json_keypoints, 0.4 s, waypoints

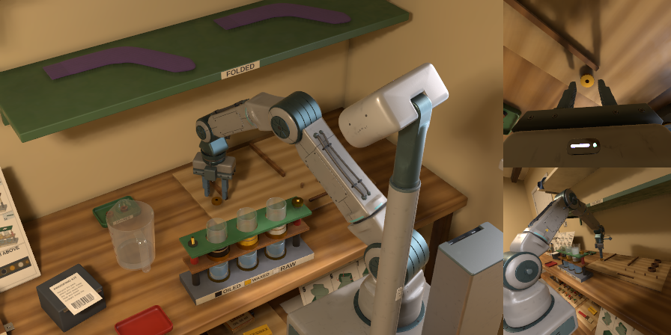R 646 136 48, 0 0 -100, -73 -69 0, 41. Base. Camera -764 872 1328, 68 -41 -60, -53 -85 -1
{"arm": {"points": [646.3, 136.9, 168.5, 668.2, 157.5, 48.3, 623.7, 115.5, 48.6]}, "base": [0.0, 0.0, 0.000]}

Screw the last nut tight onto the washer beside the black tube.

{"arm": {"points": [645.4, 134.5, 142.7, 668.0, 155.7, 22.8, 623.4, 113.8, 22.6]}}
